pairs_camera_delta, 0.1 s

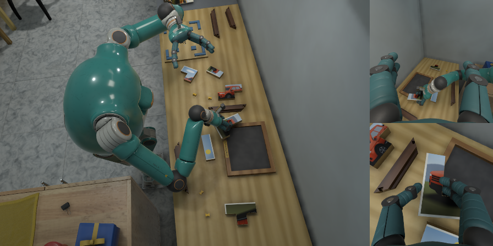R 198 -7 1307, 63 14 77, 52 66 -54, 37, tips 0 -27 146, 12 24 146, -12 29 147. L 31 -248 998, 45 83 -32, -89 44 -10, 126, tips 0 75 145, 12 -74 147, -12 -74 147. Base. Camera 1228, -7 -48 -87

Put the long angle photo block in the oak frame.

R: position x=+33 y=+16 z=-6 rotation rx=+0.7 ry=+5.9 rz=+10.2 grip=-15 thumb thumb_x=+0 thumb_y=+3 thumb_z=+0 index index_x=+0 index_y=+0 index_z=+0 middle middle_x=+0 middle_y=-5 middle_z=-1 | L: position x=+0 y=+0 z=+0 rotation rx=+0.0 ry=+0.1 rz=+0.1 | base forward=+0 left=+0 turn_left=+0.0
